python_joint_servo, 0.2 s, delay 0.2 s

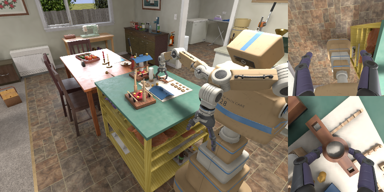R joints 24 107 -110 47 -12 50 -68, -59 -844 33, -11 -14 -98, -79 62 0, 63, tips 0 -42 146, 0 38 146. L joints 139 -11 -126 74 -58 56 -94, 408 42 216, 0 0 -100, 0 -100 0, 126, tips 0 75 146, 0 -74 147. Torso joints 439. Base. Camera 892 342 768, -44 -72 -53, -85 53 -2
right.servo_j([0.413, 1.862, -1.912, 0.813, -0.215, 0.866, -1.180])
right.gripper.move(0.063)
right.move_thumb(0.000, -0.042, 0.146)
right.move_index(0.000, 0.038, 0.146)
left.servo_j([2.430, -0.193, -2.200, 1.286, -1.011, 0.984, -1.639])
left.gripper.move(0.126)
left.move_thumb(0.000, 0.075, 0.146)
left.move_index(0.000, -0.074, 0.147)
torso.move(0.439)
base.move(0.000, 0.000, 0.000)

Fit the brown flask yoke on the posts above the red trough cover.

right.servo_j([0.386, 1.882, -1.886, 0.822, -0.218, 0.879, -1.183])
right.gripper.move(0.048)
right.move_thumb(0.000, -0.011, 0.139)
right.move_index(0.000, -0.004, 0.132)
